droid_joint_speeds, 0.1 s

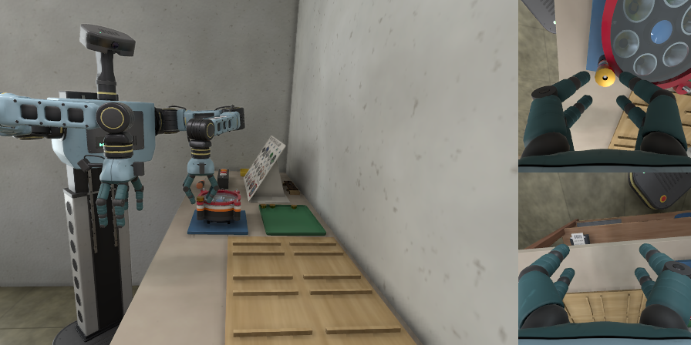R joints 103 41 -99 95 -81 87 102, 501 -164 162, 2 1 -100, -66 75 -1, 87, tips 19 -52 131, 19 52 131, -19 52 131, -19 -52 131. L joints 98 39 -98 109 -86 85 125, 439 114 123, 0 0 -100, 55 83 1, 35, tips 18 26 131, 19 -26 131, -19 -25 131, -19 25 131. Torso joints 704. Base. Camera 1146 -446 422, -62 75 -23, 76 65 5

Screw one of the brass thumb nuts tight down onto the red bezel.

[0.00, 0.00, 0.00, 0.00, 0.00, 0.00, 0.00, 0.21, 0.000, 0.000, 0.000, 0.000, 0.000, 0.000, 0.000, 0.000, 0.000, 0.000, 0.000, 0.000, 0.04, 0.05, -0.07, 0.02, 0.00, -0.05, 1.36, 0.74, 0.000, -0.054, 0.001, 0.000, 0.049, 0.001, 0.000, 0.050, 0.002, 0.000, -0.045, 0.005, -0.001, 0.000, 0.000, 0.00]
